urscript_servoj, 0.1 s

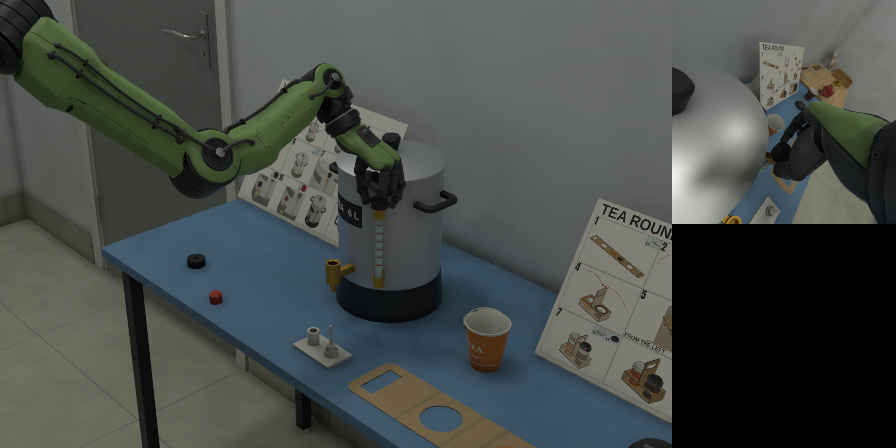R joints 25 41 76 -97 77, 492 -560 274, 2 0 -100, -7 -100 0, 19, tips 12 24 125, 18 72 125, 7 45 69, -10 41 62. Torso joints 838. Base. Camera -993 -1206 1026, 80 40 -44, 44 -90 -1
servoj([0.4435, 0.7075, 1.3244, -1.7005, 1.3523])
rq_move(204)
set_thumb([0.012, 0.024, 0.125])
set_index([0.018, 0.072, 0.125])
set_middle([0.007, 0.045, 0.069])
set_ring([-0.010, 0.041, 0.062])
set_torso([0.838])
set_base([0.000, 0.000, 0.0000])

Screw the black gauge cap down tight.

rq_move(229)
set_thumb([-0.004, 0.032, 0.125])
set_index([0.033, 0.064, 0.125])
set_middle([0.007, 0.045, 0.070])
